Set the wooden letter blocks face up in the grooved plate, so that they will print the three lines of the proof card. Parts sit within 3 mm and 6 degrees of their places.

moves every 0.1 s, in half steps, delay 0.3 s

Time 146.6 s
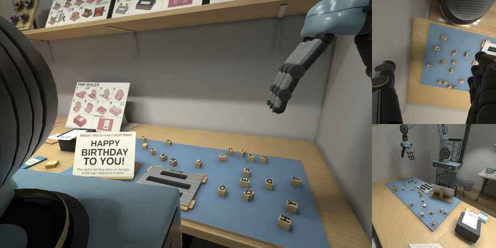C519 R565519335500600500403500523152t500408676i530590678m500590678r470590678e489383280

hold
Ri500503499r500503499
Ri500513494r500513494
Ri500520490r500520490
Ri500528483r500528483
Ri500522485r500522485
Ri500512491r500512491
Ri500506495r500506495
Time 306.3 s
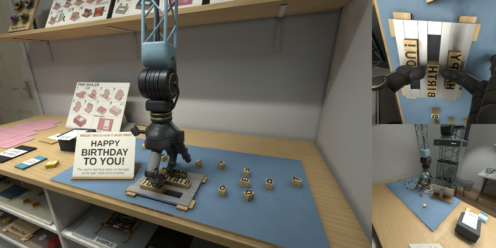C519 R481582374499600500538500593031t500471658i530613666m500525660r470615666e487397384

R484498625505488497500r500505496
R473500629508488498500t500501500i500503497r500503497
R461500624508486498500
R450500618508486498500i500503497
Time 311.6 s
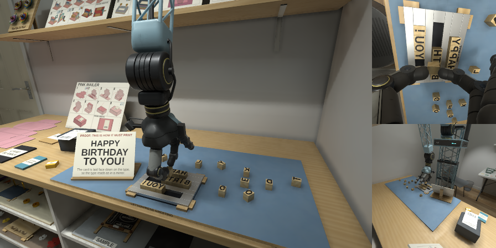C519 R484576364506598517536482592016t500478658i530613666m500517660r470615666e490398383

hold
hold
R500500500
hold
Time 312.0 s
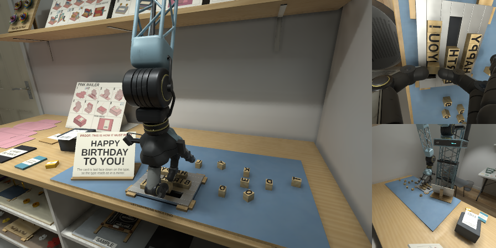C519 R484582361507598517537482591016t500478658i530613666m500517660r470615666e491405385

R497502499
R494504501
R494506501
R497506502
R498504501
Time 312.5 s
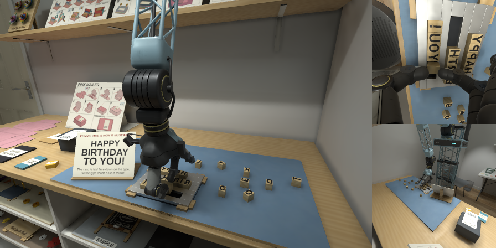C519 R484582360507598517537482591016t500478658i530613666m500517660r470615666e491405385

R497504499
R497506499494500501500
R499506503489500504500
R501506506485500506500
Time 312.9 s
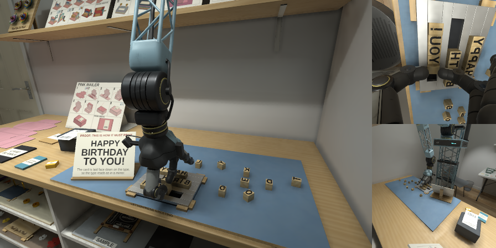C519 R483583361507598517537482591016t500478658i530613666m500517660r470615666e490406386

R503504505485500506500
R502504503
hold
hold
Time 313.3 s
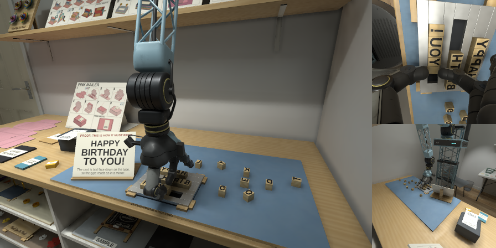C519 R483585361503600508538491592016t500478658i530613666m500517660r470615666e490404385

R500500500
Rm500498500r500503498
Rt500501500m500499500r500501499
R500502500t500499500m500501500r500499500
Rr500499501
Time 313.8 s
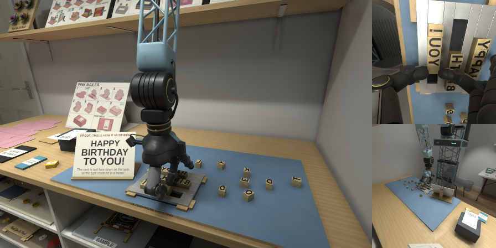C519 R483585361503600507538493592016t500478658i530613666m500518660r470615666e491404385

Rt500498500r500498502
Rt500498500m500502500r500497502
Rt500497500m500504500r500499500
Rt500497500m500505500r500502499
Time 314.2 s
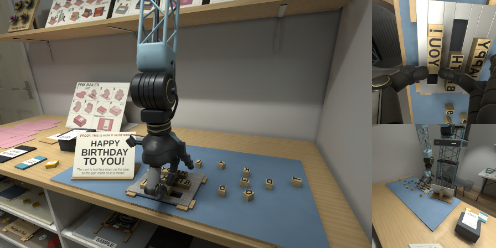C519 R483585361503600507538493592017t500477658i530613666m500518660r470615665e491404385

Rm500505500
R500494500m500504500
R500486500498500501500m500504501r500499501
R511476498498504501500i500503498m500502501r500502499
